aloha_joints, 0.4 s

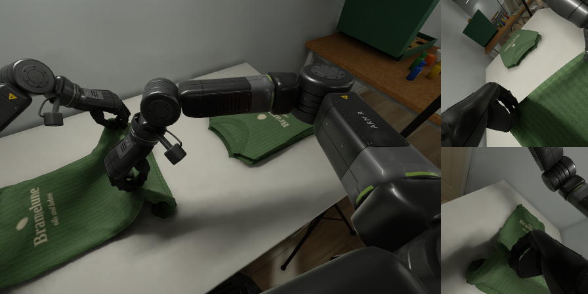R joints 85 22 -87 103 95 -56 -24, 379 69 116, 3 0 -100, -18 98 0, 2, tips 15 43 122, 21 59 125, 4 59 125, -13 55 121, -28 56 109. L joints 78 30 -70 71 -85 66 131, 589 105 114, 12 2 -99, -17 99 0, 2, tips 17 -43 122, 21 -60 125, 4 -59 125, -13 -54 122, -28 -56 109. Torso joints 274. Base. Head -20 49. Camera 94 -26 557, 57 -23 -79, -34 -94 2
[1.357, 0.529, -1.220, 1.236, -1.479, 1.153, 2.286, 0.02, 0.017, -0.043, 0.122, 0.021, -0.060, 0.125, 0.004, -0.059, 0.125, -0.013, -0.054, 0.122, -0.028, -0.056, 0.109, 1.479, 0.385, -1.521, 1.793, 1.653, -0.984, -0.418, 0.02, 0.015, 0.043, 0.122, 0.021, 0.059, 0.125, 0.004, 0.059, 0.125, -0.013, 0.055, 0.121, -0.028, 0.056, 0.109, 0.274, 0.000, 0.000, 0.000, -0.352, 0.851]

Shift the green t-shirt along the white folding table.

[1.373, 0.550, -1.211, 1.250, -1.466, 1.177, 2.289, 0.00, 0.018, -0.061, 0.114, 0.020, -0.046, 0.120, 0.004, -0.053, 0.122, -0.013, -0.054, 0.122, -0.028, -0.056, 0.109, 1.501, 0.354, -1.509, 1.779, 1.664, -1.005, -0.391, 0.00, 0.018, 0.061, 0.114, 0.020, 0.046, 0.120, 0.004, 0.054, 0.122, -0.013, 0.054, 0.121, -0.028, 0.057, 0.109, 0.274, 0.000, 0.000, 0.000, -0.352, 0.851]
